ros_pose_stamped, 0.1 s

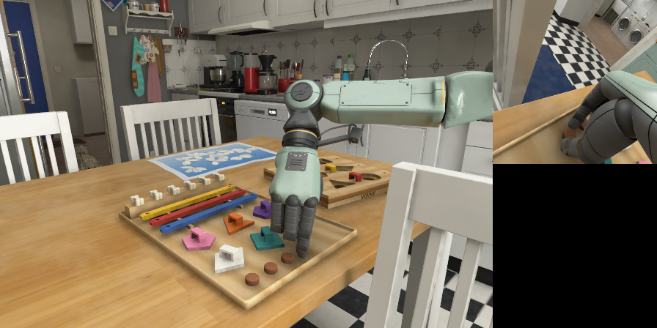R 472 118 26, 0 2 -100, -7 100 2, 6, tips 19 37 149, 21 72 151, 8 52 89, -13 49 79. Camera 376 633 321, 34 -90 -28, -94 -35 -2
pose: {position: {x: 0.4718, y: 0.1176, z: 0.0256}, orientation: {x: -0.034, y: 0.999, z: 0.008, w: 0.001}}
gripper: {position: 0.0065}
thumb: {thumb_x: 0.0195, thumb_y: 0.0367, thumb_z: 0.1488}
index: {index_x: 0.0214, index_y: 0.0722, index_z: 0.1508}
middle: {middle_x: 0.0083, middle_y: 0.0524, middle_z: 0.0891}
ring: {ring_x: -0.0133, ring_y: 0.0489, ring_z: 0.0788}

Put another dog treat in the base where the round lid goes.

pose: {position: {x: 0.4718, y: 0.1165, z: 0.0346}, orientation: {x: -0.035, y: 0.999, z: 0.007, w: 0.001}}
gripper: {position: 0.0000}
thumb: {thumb_x: 0.0196, thumb_y: 0.0393, thumb_z: 0.1489}
index: {index_x: 0.0220, index_y: 0.0694, index_z: 0.1499}
middle: {middle_x: 0.0083, middle_y: 0.0523, middle_z: 0.0867}
ring: {ring_x: -0.0133, ring_y: 0.0488, ring_z: 0.0767}
